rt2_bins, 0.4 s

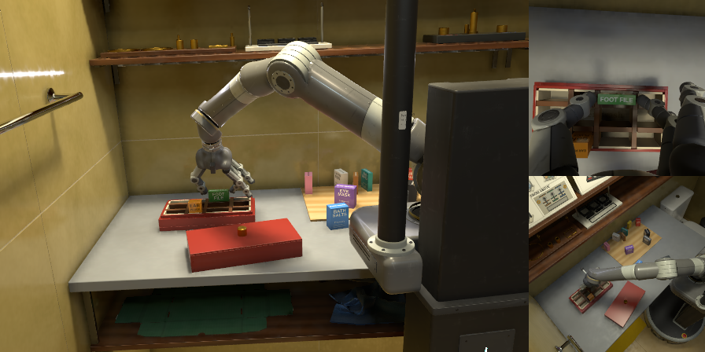R 618 475 94, 40 -5 -92, -12 -99 1, 70, tips 0 -48 176, 30 109 169, 0 46 178, -30 100 174. Camera -865 492 606, 95 -11 -31, -13 -99 -4

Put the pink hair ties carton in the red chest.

0 132 117 152 128 128 126 164 128 138 128 128 140 117 128 118 128 128 147 114
